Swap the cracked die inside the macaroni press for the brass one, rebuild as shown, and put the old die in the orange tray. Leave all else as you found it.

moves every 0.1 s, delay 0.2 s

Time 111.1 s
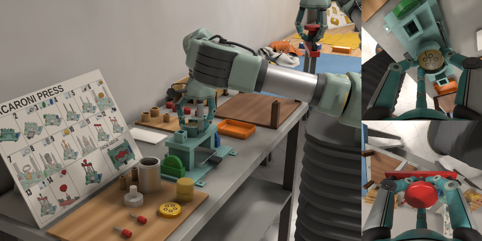C522 R606574611500600500440500420020t500481646i516508645m484508645e650548654 L515627556500600500413500550040t500553647i508489648m485490648e522563485

Rt501537473 L502488499
Rt501537473 L502486498t500496500i502506498
Rt501537473 L501485498t500493499i503509497
Rt501537473 L501485498t500489498i502512495
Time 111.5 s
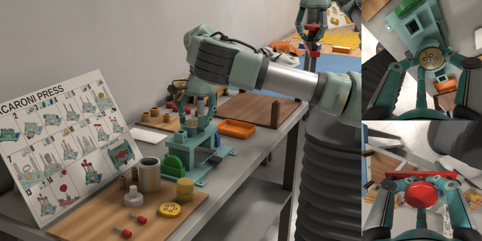C522 R606574611500600500440500420020t500481646i516508645m484508645e650548654 L516625556500600500413500550039t500554647i510491648m487491648e523562485

Rt501537473 L501486499t500481497i500511495
Rt501537473 L501488499t500474496i496509496
Rt501537473 Lt500467495i492507497
Rt501537473
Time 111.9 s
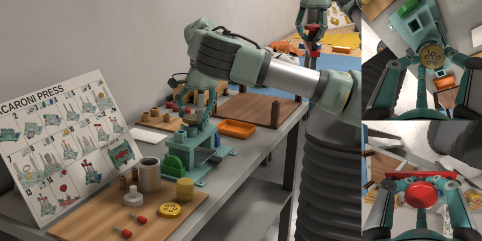C522 R606574611500600500440500420020t500481646i516508645m484508645e650548654 L516620556500600500413500550040t500558646i514496646m490495646e523559485

Rt501537473
Rt501537473
Rt501537473
Rt501537473i461472458 L501497499501501500500
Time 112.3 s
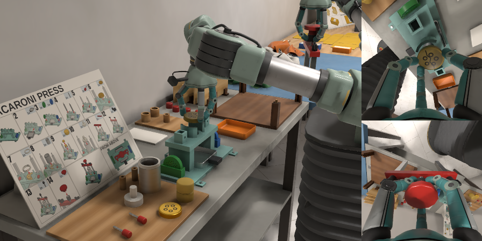C522 R606574611500600500440500420020t500481646i516508645m484508645e650548654 L516619556500600500413500550039t500553646i512491648m489491648e524558485

Rt501537473 L504490504501502500500
Rt501537473 L508483510501503500500
Rt501537473 L514483517500505501500
Rt501537473 L518489523501506501500
Rt501537473 L522498530501508501500
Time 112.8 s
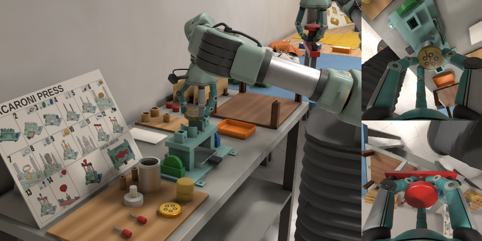C522 R606574611500600500440500420020t500481646i516508645m484508645e650548654 L517617558500600500414500552039t500553646i512491648m489491648e524557487

Rt501537473 L524505535501509501500
Rt501537473 L528511538501510502500
Rt501537473 L529514540502511502500e512513541
Rt501537473 L529516540502511501500e514514540
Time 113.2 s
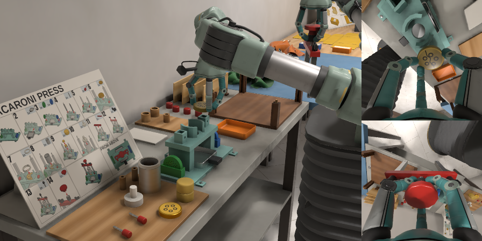C522 R606574611500600500440500420020t500481646i516508645m484508645e650548654 L524616568499600501420499559039t500553646i512491648m489491648e527556497

Rt501537473 L527517538502510501500
Rt501537473 L526518536501509501500
Rt501537473 L527520536501510502500
Rt501537473 L528523538502510502500
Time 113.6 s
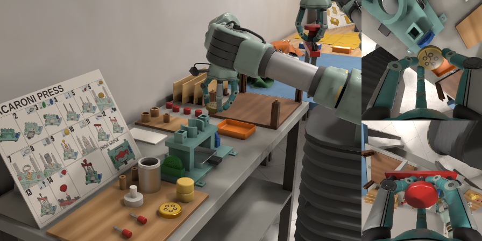C522 R606574611500600500440500420020t500481646i516508645m484508645e650548654 L534622583498600502428497570039t500553646i512491648m489491648e532561511

Rt501537473 L529526540502511502500
Rt501537473 L528528540502511501500
Rt501537473 L527529538502510501500
Rt501537473 L523528531502508501500
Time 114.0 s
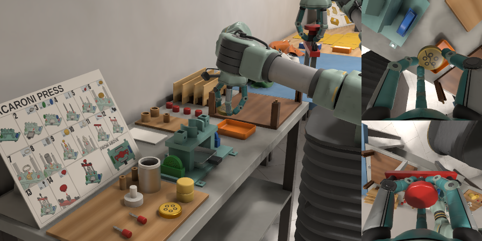C522 R606574611500600500440500420020t500481646i516508645m484508645e649548654 L544631598497600504438495578039t500553646i512491648m489491648e539569525

Rt501537473 L517525522502506501500
Rt501537473 L509515511
Rt501537473 L504506503
Rt501537473
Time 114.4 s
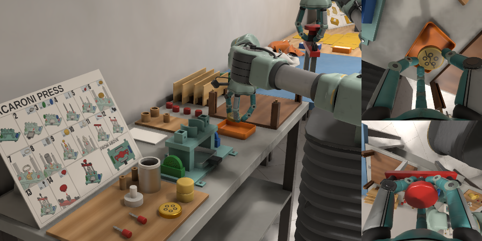C522 R606574611500600500440500420020t500481646i516508645m484508645e649548654 L552642611496600505447494585039t500553646i512491648m489491648e548579537

Rt501537473
Rt501537473
Rt501537473 L501499499
Rt501537473 L501506498
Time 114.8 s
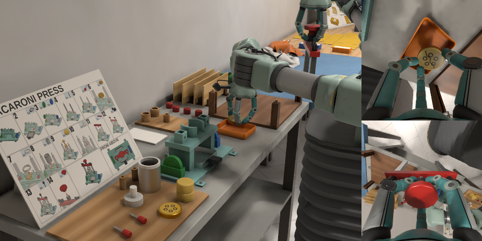C522 R606574611500600500440500420020t500481646i516508645m484508645e649548654 L553644612496600506448493585039t500553646i512491648m489490648e549580538

Rt501537473 L500514497
Rt501537473 L500519497500501501500
Rt501537473 L500518498e504513504
Rt501537473 L501511498e504507505
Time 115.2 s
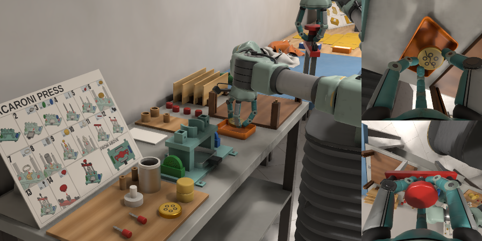C522 R606574611500600500440500420020t500481646i516508645m484508645e649548654 L553648612496600506448493585039t500553646i512491648m489490648e549582538

Rt501537473 L501504498
Rt501537473
Rt501537473
Rt501537473
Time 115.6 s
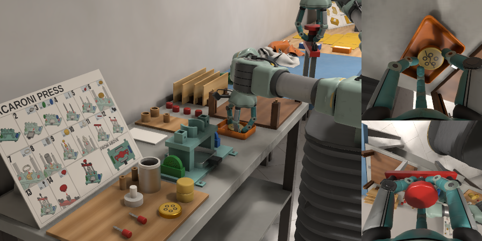C522 R606573611500600500440500420020t500481646i516508645m484508645e649548654 L553652612496600506449493586039t500553646i512491648m489490648e550585538

Rt501537473 Lt500511500i502502498m497503498
Rt501537473 Lt500520499i503503497m495504497
Rt501537473 Lt500523497i504504496m494505496
Rt501537473 Lt500517497i503501499m497502498
Rt501537473 Lt500498500i500499501m501499501
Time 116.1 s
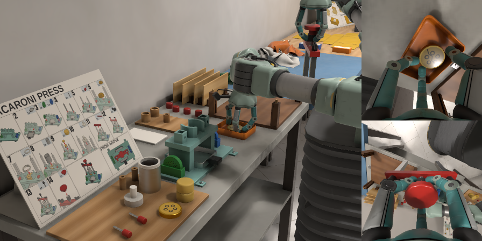C522 R606574611500600500440500420020t500481646i516508645m484508645e649548654 L553652612496600506449493586048t500566646i513494645m486494645e549585538

Rt501537473 Lt500489502i499498502m503497502
Rt501538473 Lt500484503i498498502m503497502
Rt501538473 Lt500493502
Rt501537473 Lt500499501
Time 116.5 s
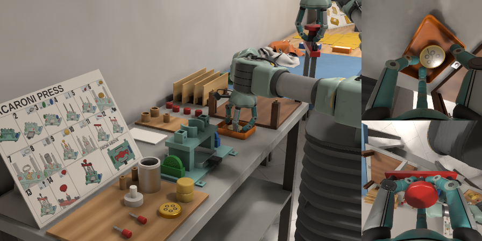C522 R606574611500600500440500420020t500481646i516508645m484508645e649548654 L553652612496600506449493586051t500568645i515493646m486493646e549585538

Rt501537473 Lt500503500
Rt501537473
Rt501538473m536475465
Rt501538473
Rt501537473
Rt501537473 L501497498
Rt501537473 L501487498
Rt501538473 L500475498
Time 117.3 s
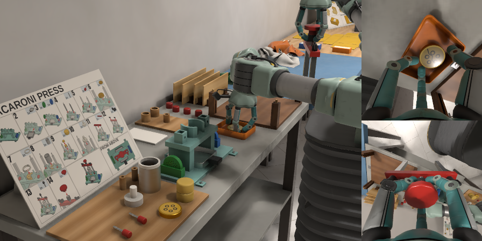C522 R606574611500600500440500420020t500481646i516508645m484508645e649548654 L553652612496600506449493586048t500565647i514492647m487492646e549585538

Rt501538473 L499463495500499500500
Rt501537473 L497458490
Rt501537473 L494455482500498499500
Rt501537473 L492456475500497499500
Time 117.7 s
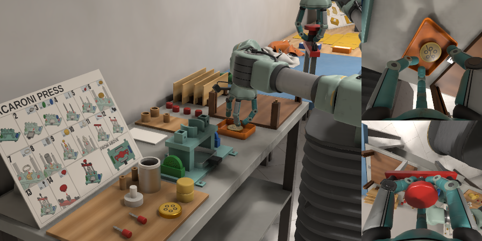C522 R606574611500600500440500420020t500481646i516508645m484508645e649548654 L553643611496600506448493585048t500565647i513492647m487492646e549581538

Rt501538473 L490463471
Rt501538473 L490471469499497500500e484476477
Rt501538473 L488477466499497500500e483479474
Rt501537473 L486479461499495499500e481480469
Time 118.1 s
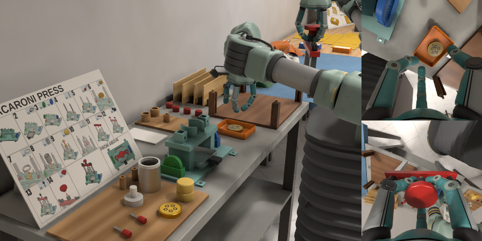C522 R606573611500600500440500420020t500481646i516508645m484508645e649548654 L549629603496600506446493584048t500565647i513492647m487492646e543570530

Rt501537473 L483482455499495499500
Rt501538473 L482483451499495499500
Rt501538473 L481486447499494499500
Rt501538473 L480489445499494499500
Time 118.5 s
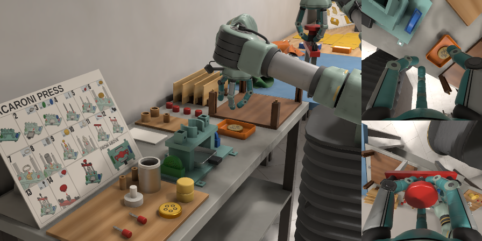C522 R606574611500600500440500420020t500481646i516508645m484508645e649548654 L544622589496600505441494580048t500565647i513492647m487492646e535562518

Rt501537473 L479492444499494499500
Rt501537473 L479494445499494499500
Rt501538473 L480496445499494499500
Rt501538473 L480499446499494499500
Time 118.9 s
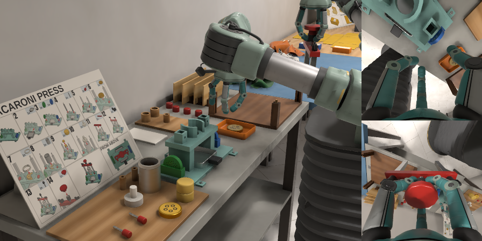C522 R606574611500600500440500420020t500481646i516508645m484508645e649548654 L536619569497600504435495576048t500565647i513492647m487492646e527558499

Rt501538473 L480501446499494499500
Rt501538473 L480502446499494499500
Rt501538473 L481503447499495500500
Rt501538473 L481504448499495500500
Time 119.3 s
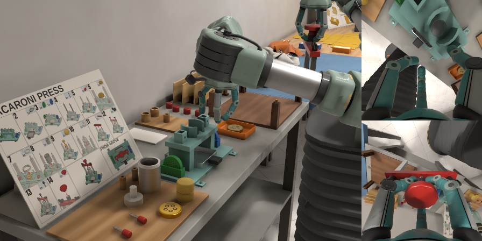C522 R606574611500600500440500420020t500481646i516508645m484508645e650548654 L528619550498600503429496571048t500565647i513492647m487492646e523558480

Rt501538473 L480506447499494499500
Rt501538473 L479509444499494499500
Rt501538473 L478511442499494499500
Rt501538473 L479512442499494500500
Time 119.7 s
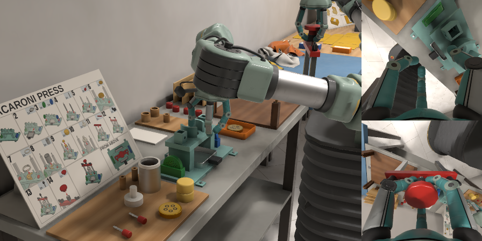C522 R606574611500600500440500420020t500481646i516508645m484508645e650548654 L521621531498600502424497565048t500565647i513492647m487492646e522560461

Rt501538473 L479514443499493499500
Rt501538473 L479516443499494499500
Rt501538473 L479520444499494499500e514517457
Rt501538473 L479522445499494500500
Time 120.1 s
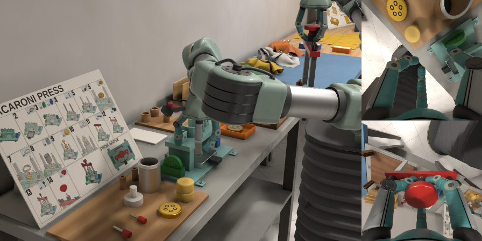C522 R606573611500600500440500420020t500481646i516508645m484508645e650548654 L513626510499600501419499559048t500565647i513492647m487492646e525566442

Rt501538473 L481526449499494500500
Rt501538473 L484529455499495500500
Rt501538473 L488531466500496500500
Rt501538473 L492529476
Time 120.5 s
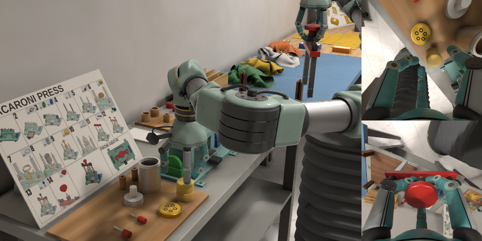C522 R606573611500600500440500420020t500481646i516508645m484508645e650548654 L505635491500600500415500553048t500565647i513492647m487492646e530572426

Rt501538473 L496519487
Rt501538473 L499508495
Rt501538473
Rt501538473
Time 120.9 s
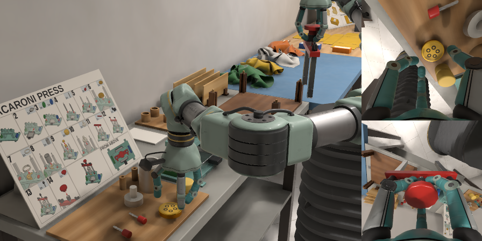C522 R606573610500600500440500420020t500481646i516508645m484508645e650548654 L502645483500600500414500551048t500565647i513492647m487492646e534579420

Rt501538473
Rt501538473
Rt501538473
Rt501538473 L501499500
Rt501538473 L501499501
Rt501538473
Rt501538473
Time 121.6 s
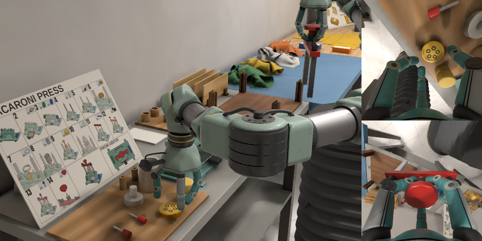C522 R606573611500600500440500420020t500481646i516508645m484508645e650548654 L502645483500600500414500551048t500565647i513492647m487492646e534580419

Rt501538473
Rt501538473
Rt501538473
Rt501538473 Lt500508500i497502500m503502500
Rt501538473
Rt501538473 Lt500507500i497502500
Rt501538473
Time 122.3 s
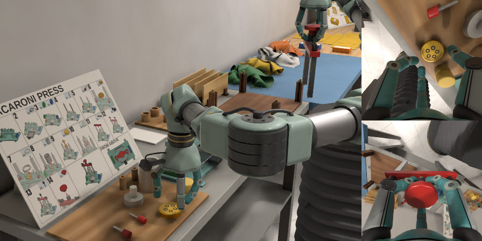C522 R606573611500600500440500420020t500481646i516508645m484508645e650548654 L502645483500600500414500551049t500567647i513492647m487492646e534580420

Rt501538473
Rt501538473
Rt501538473
Rt501538473
Rt501538473
Rt501538473
Rt501538473
Rt501538473
Rt501538473i461472459
Rt501538473
Rt501538473 L501503499
Rt501538473 L502511498500499500500
Rt501538473 L503516498
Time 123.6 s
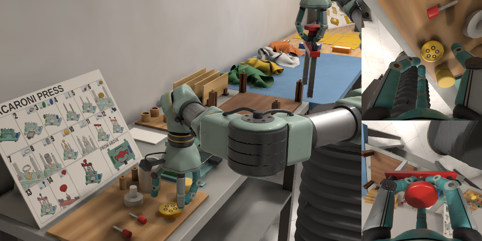C522 R606573611500600500440500420020t500481646i516508645m484508645e650548654 L502645483500600500414500551049t500574647i510494647m490494646e534580420

Rt501538473 L503517498
Rt501538473 L502512499
Rt501538473 L501507499
Rt501538473
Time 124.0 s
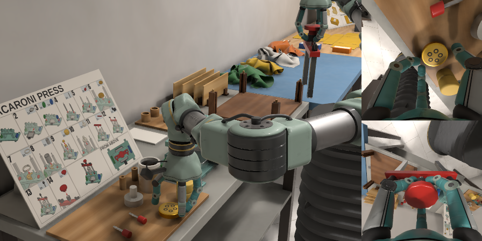C522 R606573611500600500440500420020t500481646i516508645m484508645e650548654 L503651483500600500413500550049t500574647i510494647m490494646e534582420

Rt501538473
Rt501538473
Rt501538473
Rt501538473 Lt500477500
Rt501538473
Rt501538473
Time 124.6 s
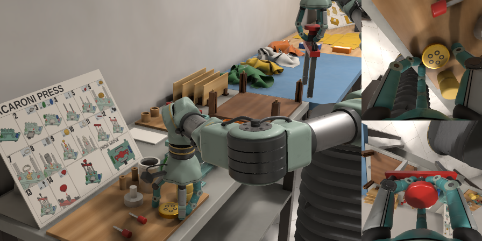C522 R606573611500600500440500420020t500481646i516508645m484508645e650548654 L503652483500600500413500550049t500573647i510494647m490494646e534583420

Rt501538473 Lt500480497
Rt501538473 Lt500475495i500503499m500504500
Rt501538473 Lt500471494i500505499m501507500
Rt501538472 Lt500469493i500510498m501512499
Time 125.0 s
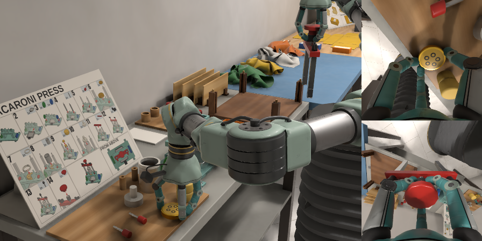C522 R606574611500600500440500420020t500481646i516508645m484508645e650548654 L502652483500600500413500550040t500556646i510491647m490490647e534583420

Rt501538472 Lt500468493i499515497m502517497
Rt501538473 Lt500467494i498520494m502523494
Rt501538473
Rt501538472
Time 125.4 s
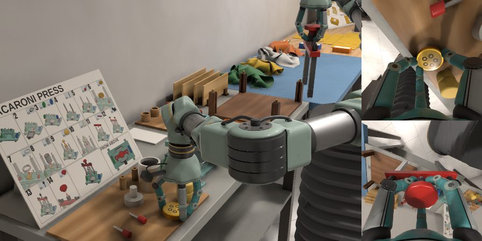C522 R606574611500600500440500420020t500481646i516508645m484508645e650548654 L502651483500600500413500550040t500552645i512489648m490488649e534583420

Rt501538472 Lt500498501i497506498m500507497
Rt501538472 Lt500496502i494509496m501511495
Rt501538472 Lt500493502i492512494m501515493
Rt501538472 Lt500487501i491514493m502517492
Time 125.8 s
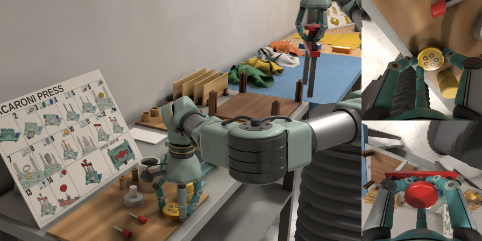C522 R606573611500600500440500420020t500481646i516508645m484508645e650548654 L503651483500600500413500550041t500555646i512491648m489490648e534583420

Rt501538472 Lt500479499i492513493m504517493
Rt501538472 Lt500472496i493513494m508516493
Rt501538472
Rt501538472 L501497500
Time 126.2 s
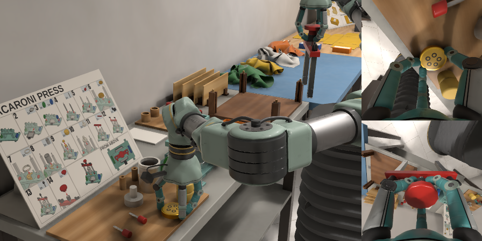C522 R606573610500600500440500420020t500481646i516508645m484508645e650548654 L503652482500600500413500550040t500558648i508495646m486495646e534583420

Rt501538472 L501495500t500488498i503500501m507500500
Rt501538472 L501492500t500482497i504500501m510500500
Rt501538472 L501488499t500477496i504501501m513501499
Rt501538472 L501486499t500475495i500506498m512508496
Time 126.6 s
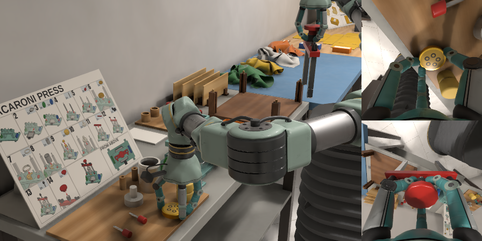C522 R606574611500600500440500420020t500481646i516508645m484508645e650548654 L503651483500600500413500550040t500556646i511492648m488491648e534583420

Rt501538472 L501485499t500475496i495512495m509516493
Rt501538472 L501488500t500477497m502523492
Rt501538472
Rt501538472
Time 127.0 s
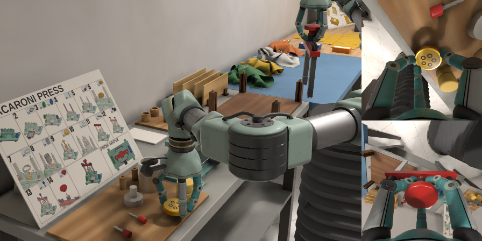C522 R606573610500600500440500420020t500481646i516508645m484508645e650548654 L503647483500600500413500550042t500549645i517488649m494485649e534581419

Rt501538472 Lt500499501m496513495
Rt501538472 Lm493516495
Rt501538472 Lt500495501m492518494
Rt501538472 L501497499t500487501i497508497m497519493
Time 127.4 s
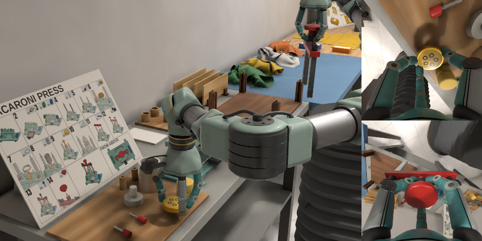C522 R606573611500600500440500420020t500481646i516508645m484508645e650548654 L503646483500600500413500550041t500555647i514492647m489491647e534581419

Rt501538472 L501495499t500479499i497507496m505516493
Rt501538472 L501489502t500471496i497507496m515512494
Rt501538472 L502480506
Rt501538472 L503474513501500499500t500490499m512496500
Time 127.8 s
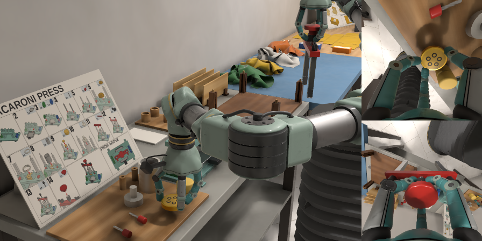C522 R606573611500600500440500420020t500481646i516508645m484508645e650548654 L502646483500600500413500550044t500559647i511497645m480498646e534580419

Rt501538472 L504472519t500487499m517498497
Rt501538472 L505473526501501498500t500483498m520500494
Rt501538472 L506474533501501498500t500479497m519505491
Rt501538472 L507476538502500498500t500498500m499503499
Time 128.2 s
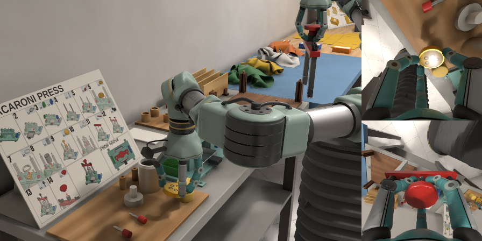C522 R606573610500600500440500420020t500481646i516508645m484508645e650548654 L503637488501600501413500550033t500549646i512498645m493491647e532577422

Rt501538472 L508478543502500498500t500509501m490502502e486482534
Rt501538472 L509479545502500497500t500512502m488502503
Rt501538472 L509480545502500497500t500508501
Rt501538472 L509482544503500497500
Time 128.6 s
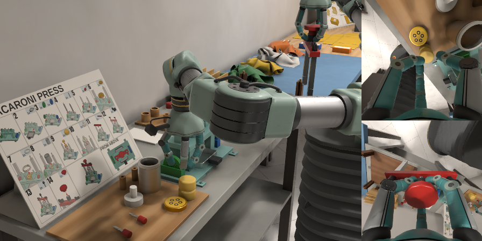C522 R606573611500600500440500420020t500481646i516508645m484508645e650548654 L506629502504600503414502550025t500545646i509504642m496494645e528571432

Rt501538472 L508484543503500497500m498499501
Rt501538472 L508485545503500497500t500501500
Rt501538472 L509485548502500497500
Rt501538472i461472458 L509486551503501497500
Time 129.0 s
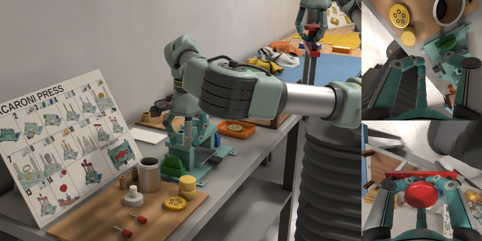C522 R606574611500600500440500420020t500481646i516508645m484508645e650548654 L509623519508600505414504551031t500550646i509503642m490494646e524565446

Rt501538472 L510487554503501497500
Rt501538472 L510490554503500497500
Rt501538472 L510492554503500497500
Rt501538472 L509497546503500497500
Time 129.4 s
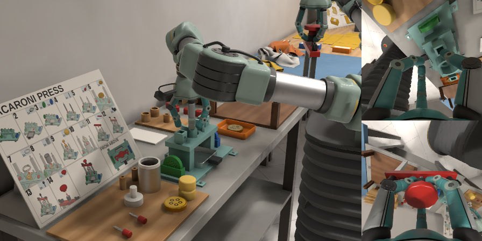C522 R606574611500600500440500420020t500481646i516508645m484508645e650548654 L512618539512599508414506551032t500550646i509503642m490494647e521562462

Rt501538472 L507502536e502503535
Rt501538472 L505504522
Rt501538472 L502502510501500500500
Rt501538472 L501500501
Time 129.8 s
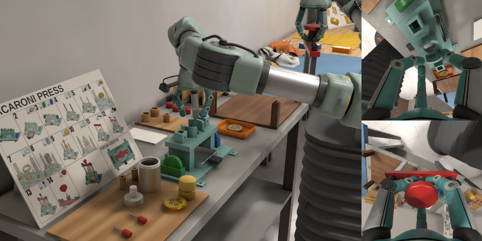C522 R606574611500600500440500420020t500481646i516508645m484508645e650548654 L515618555516598510415508552032t500550646i509503642m490494647e521562479

Rt501538472
Rt501538472
Rt501538472
Rt501538472
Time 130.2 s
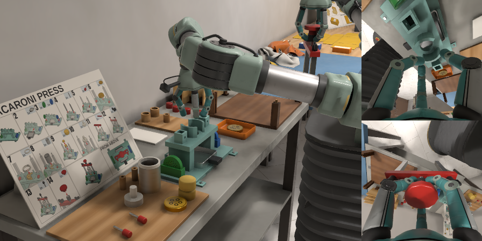C522 R606574611500600500440500420020t500481646i516508645m484508645e650548654 L515619557516598511415508552032t500550646i509503642m490494647e522563481

Rt501538472
Rt501538472
Rt501538472 L501499497
Rt501538472
Rt501538472
Rt501538472
Rt501538472
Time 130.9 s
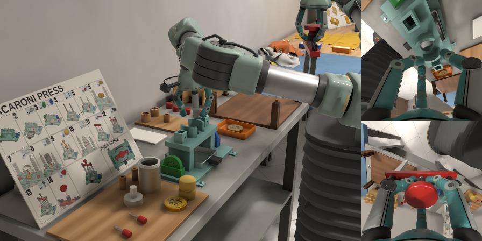C522 R606574611500600500440500420020t500481646i516508645m484508645e650548654 L515619557516598511415508552032t500550646i509503642m490494647e522563481

Rt501538472 L501498497
Rt501538472 L500495490500500501500
Rt501538472 L498492479
Rt501538472 L496494464499500502500
Rt501538472 L494499452498500503500
Rt501538472 L493506443497500504500
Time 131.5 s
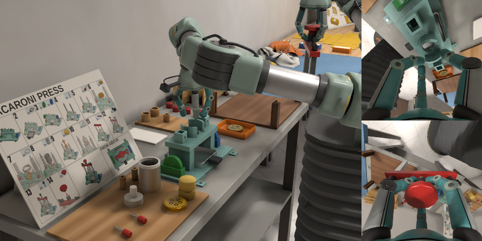C522 R606574611500600500440500420020t500481646i516508645m484508645e650548654 L515618554515598511415507552032t500550646i509503642m490494647e521562478

Rt501538472 L493510441497499504500
Rt501538472 L494512443497499504500
Rt501538472 L494513447497500503500
Rt501538472 L495513451497500503500
